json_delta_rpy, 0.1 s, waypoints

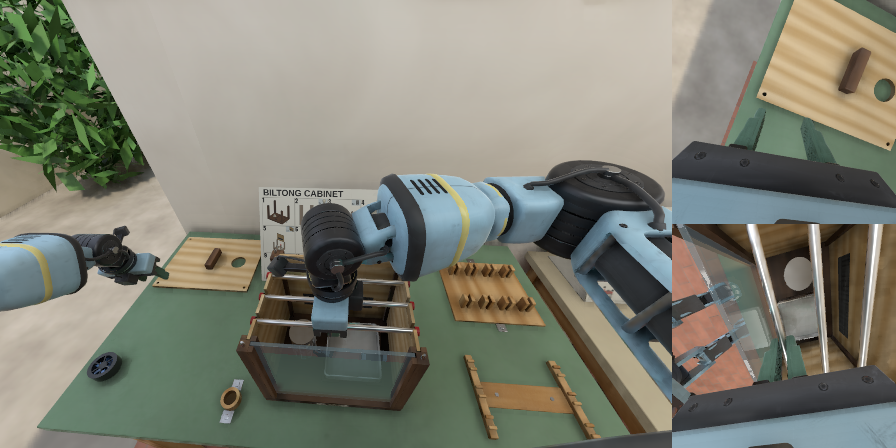R 370 -26 243, 0 -2 -100, 99 -16 0, 9. L 650 473 85, 38 0 -92, 1 -100 0, 50. Base. Head -6 40. Camera 155 -8 659, 76 -7 -64, -10 -100 0

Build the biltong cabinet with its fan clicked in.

{"right": {"position": {"x": -0.1, "y": -0.1, "z": -0.1}, "rotation": {"roll": 0.1, "pitch": 0.0, "yaw": -0.1}, "grip": 0.24}, "left": {"position": {"x": 0.1, "y": 0.0, "z": 0.0}, "rotation": {"roll": 0.2, "pitch": 0.1, "yaw": -0.3}}, "base": {"forward": 0.1, "left": -0.1, "turn_left": 0.0}, "head": {"pan": 0.0, "tilt": 0.1}}
